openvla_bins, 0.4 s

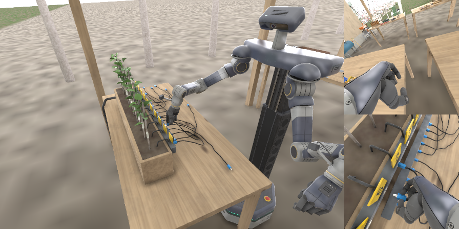R -19 74 1182, -7 100 -4, -29 2 96, 3, tips 17 33 106, 19 58 107, 7 45 62, -10 43 56, -22 42 51. L 439 309 647, -16 69 71, 73 -40 56, 15, tips 17 -26 107, 17 -68 107, 6 -44 74, -10 -40 66, -22 -39 60. Base. Camera 854, -5 -84 -55

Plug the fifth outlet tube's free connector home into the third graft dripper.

126 128 127 128 137 127 0 128 128 128 128 128 128 128 128 128 128 128 128 128 128 128 128 128 128 128 128 128 40 128 128 128 128 128 128 128 128 128 128 128 128 128 128 128 128 128 128
